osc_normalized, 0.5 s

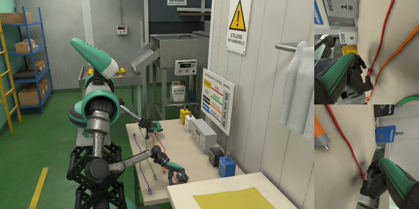R 399 -408 15, 0 -71 -71, 100 0 0, 13, tips 17 27 106, 17 67 107, 6 43 74, -10 40 66, -21 39 60. L 407 238 16, 2 72 -70, -100 3 0, 12, tips 17 -28 106, 17 -67 107, 6 -43 74, -10 -40 66, -22 -39 59. Base. Camera 52 -1428 879, 21 91 -35, 98 -22 -1

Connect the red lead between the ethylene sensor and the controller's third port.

[0.001, -0.003, -0.077, 0.000, 0.000, 0.000, 0.74, 0.000, -0.008, 0.011, 0.000, 0.003, 0.005, 0.000, -0.002, 0.001, 0.001, -0.001, 0.003, -0.003, -0.001, 0.007, 0.003, 0.002, -0.080, 0.000, 0.000, 0.000, 0.73, 0.000, 0.009, 0.010, 0.000, -0.009, 0.010, 0.000, -0.007, 0.000, 0.000, 0.000, 0.000, 0.006, 0.000, 0.007, 0.000, 0.000, 0.000]
